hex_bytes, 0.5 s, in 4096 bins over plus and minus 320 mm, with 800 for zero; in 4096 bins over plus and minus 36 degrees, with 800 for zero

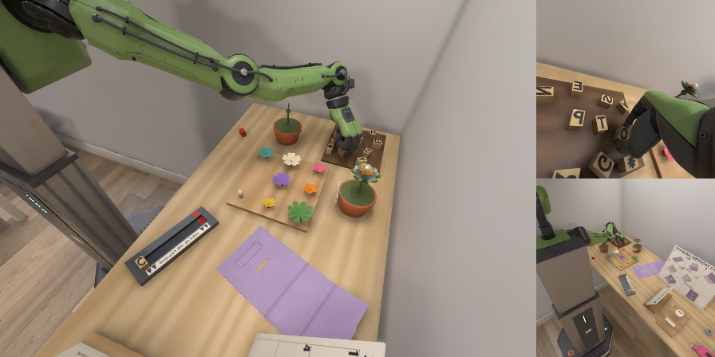R 238 532 611, -4 100 -2, 50 0 -87, 12, tips 15 27 124, 15 64 125, 7 44 70, -10 40 62. Base. Camera 565, 0 74 67, 100 1 0

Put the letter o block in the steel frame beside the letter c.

7FC8017B9800800800FFF8008008008008008008018017EC8008037EC800800800
